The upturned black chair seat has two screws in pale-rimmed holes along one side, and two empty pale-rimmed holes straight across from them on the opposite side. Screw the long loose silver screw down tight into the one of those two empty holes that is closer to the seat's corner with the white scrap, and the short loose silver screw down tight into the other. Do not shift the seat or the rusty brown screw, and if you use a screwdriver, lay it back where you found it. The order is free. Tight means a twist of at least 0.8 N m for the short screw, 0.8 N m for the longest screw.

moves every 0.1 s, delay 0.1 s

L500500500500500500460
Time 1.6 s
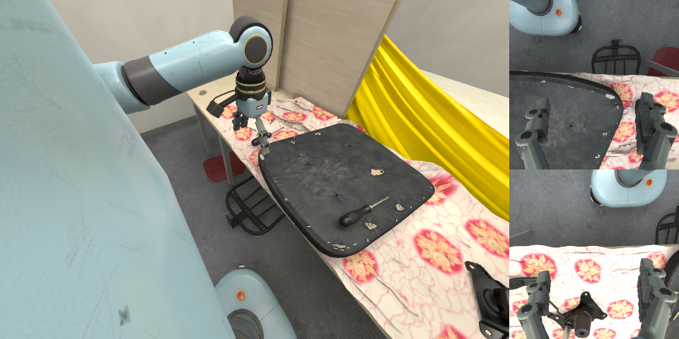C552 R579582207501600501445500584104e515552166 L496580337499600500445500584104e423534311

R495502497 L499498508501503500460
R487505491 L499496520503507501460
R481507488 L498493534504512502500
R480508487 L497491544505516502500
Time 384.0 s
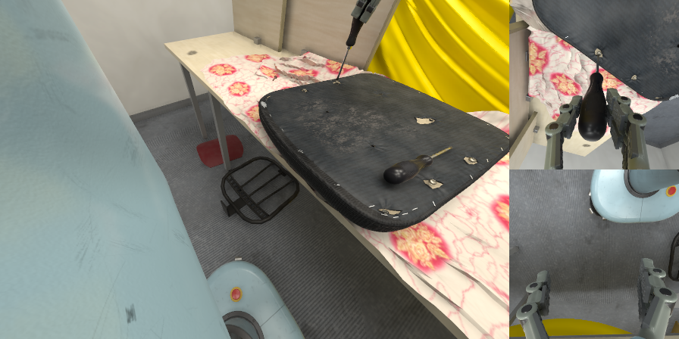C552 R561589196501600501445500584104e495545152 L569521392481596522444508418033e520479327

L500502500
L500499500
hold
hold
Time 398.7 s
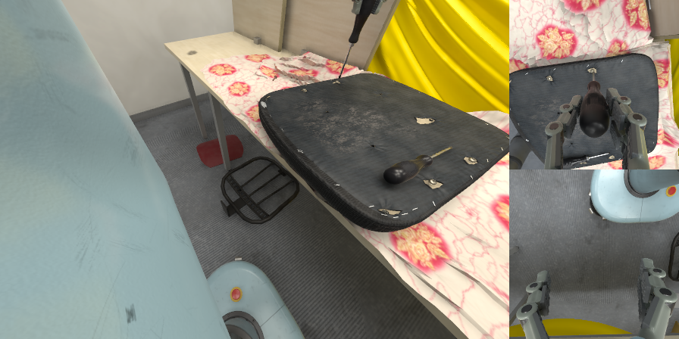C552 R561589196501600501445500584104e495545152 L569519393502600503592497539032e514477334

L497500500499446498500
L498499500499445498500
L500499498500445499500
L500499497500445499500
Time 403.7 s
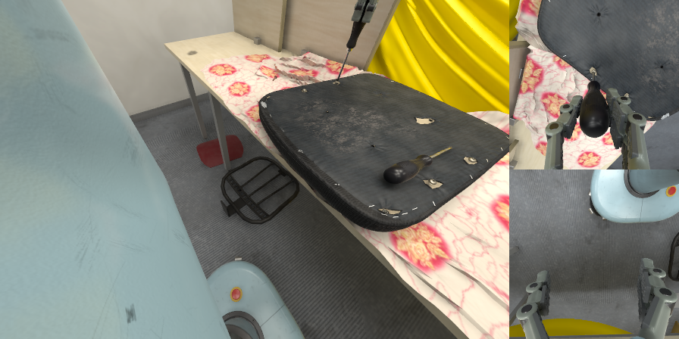C552 R561589196501600501445500584104e495545152 L569522391500600501444501417032e515475333

L499502500500517500500
L499503500500517500500
L501502499501517501500
L499502499501517500500
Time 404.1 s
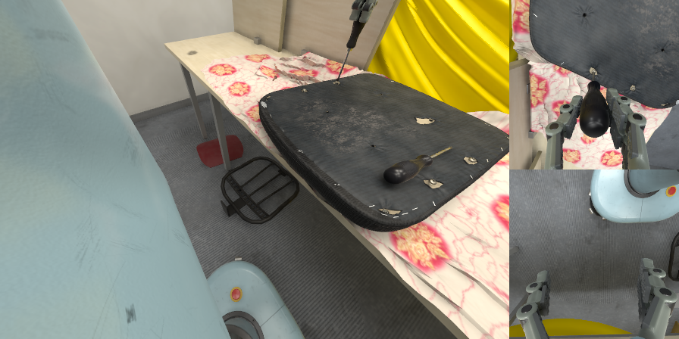C552 R561589196501600501445500584104e495545152 L569522391500600501425501433032e515477333

L499502501500517500500
L499502501500516500500
L499502501500516500500
L499503501500517500500
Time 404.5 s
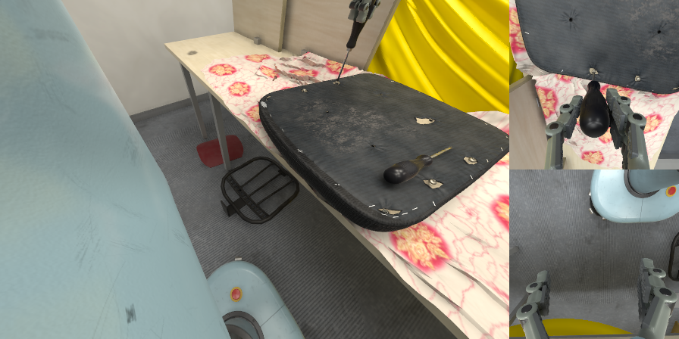C552 R561589196501600501445500584104e495545152 L569522391500600502412501453032e515478334

L500502501500517500500
L501502501500517501500
L500502499501517500500
L500502499501517500500
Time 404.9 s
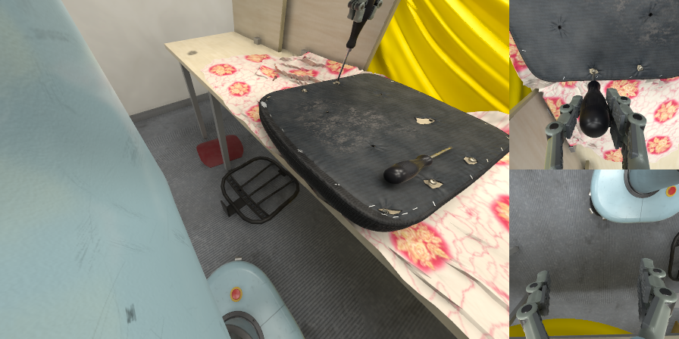C552 R561589196501600501445500584104e495545152 L569522391500600501403500476032e515478334

L500503500500517500500
L500502500500517500500
L500502500500516500500
L500502501500516500500
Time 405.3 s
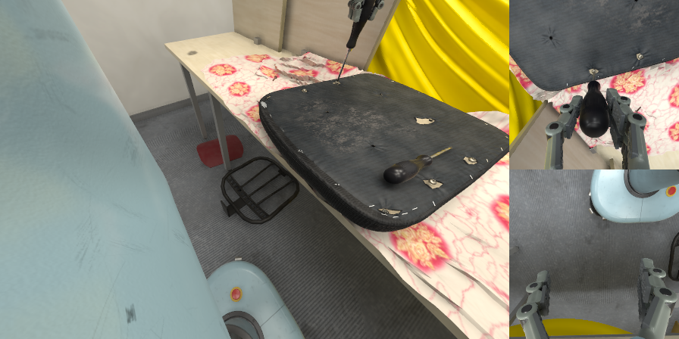C552 R561589196501600501445500584104e495545152 L569522391500600502400500498032e515479333

L500502501500517500500
L500502501500517500500
L500502500500517500500
L500502500500517500500
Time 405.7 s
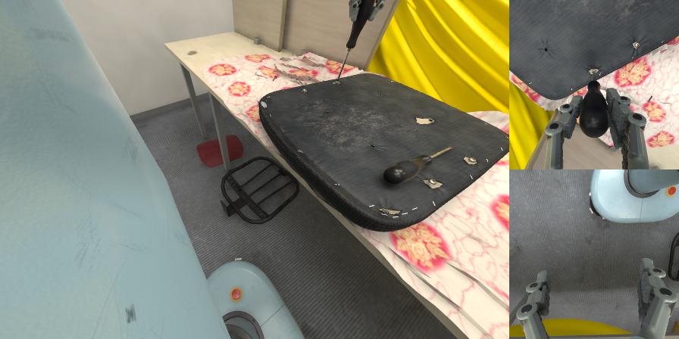C552 R561589196501600501445500584104e495545152 L568522391500600502403499525032e514479334

L500502500500517500500
L500502502499516500500
L500502502499516500500
L500502500500517500500
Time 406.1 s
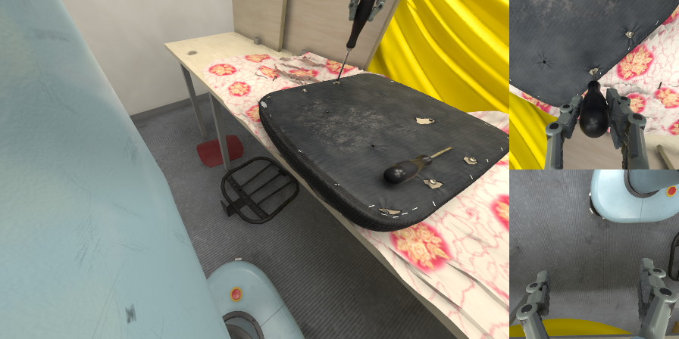C552 R561589196501600501445500584104e495545152 L568522392500600502410499545032e515478334

L500502500500517500500
L500502500500517500500
L500502500500517500500
L500503500500516500500
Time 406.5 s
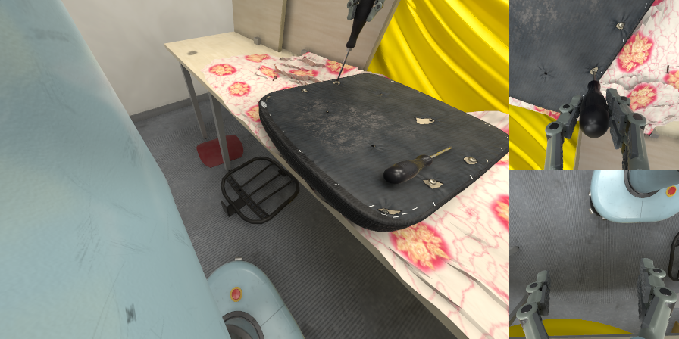C552 R561589196501600501445500584104e495545152 L568522392500600502426499567032e514478334

L500502500500516500500
L499502500500517500500
L499502500500517500500
L499503500500517500500
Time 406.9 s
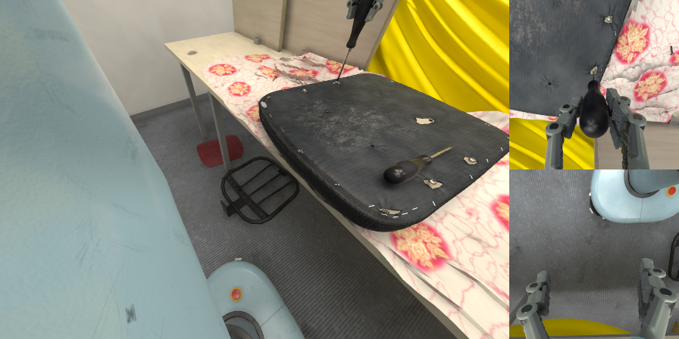C552 R561589196501600501445500584104e495545152 L568522392500600502445499583032e514479334

L501502500500517501500
L501502500500516501500
L499502500500516500500
L499502502499517500500
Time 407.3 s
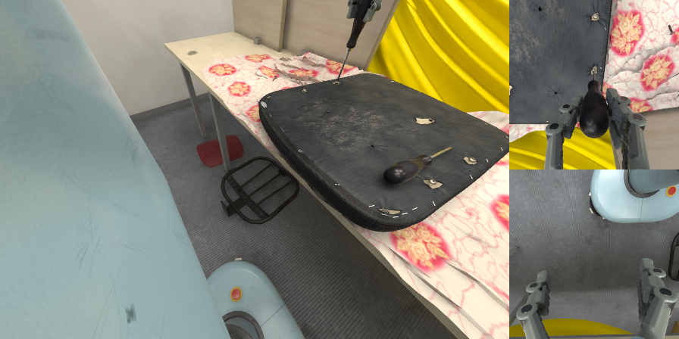C552 R561589196501600501445500584104e495545152 L568522392500600502466498594032e514478334

L499502502499517500500
L501502501500517501500
L501502499501516501500
L500502499501516500500
